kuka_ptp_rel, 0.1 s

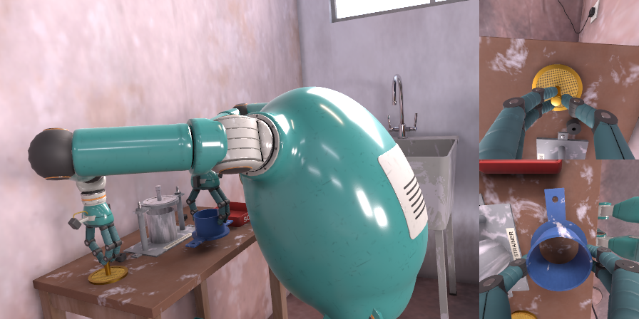R joints 104 43 -78 122 88 -85 -78, 347 -22 80, 0 1 -100, -100 -1 0, 78, tips 0 -49 146, 12 46 147, -12 46 147. L joints 97 73 -84 106 -88 75 55, 485 254 51, -1 0 -100, 100 3 -1, 6, tips 0 11 144, 12 -10 145, -12 -14 146. Torso joints 431. Base. Camera -396 939 454, 53 -83 -17, -85 -52 -10

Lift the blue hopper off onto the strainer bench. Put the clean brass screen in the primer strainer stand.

R: PTP_REL {A1 -0.20, A2 -0.07, A3 -0.68, A4 -0.01, A5 -0.78, A6 0.50, A7 0.10}
R: GRIP(63.0)
L: PTP_REL {A1 0.27, A2 0.19, A3 0.13, A4 0.19, A5 0.08, A6 0.18, A7 0.07}
L: GRIP(0.0)
SET_torso({t1 -1.2})
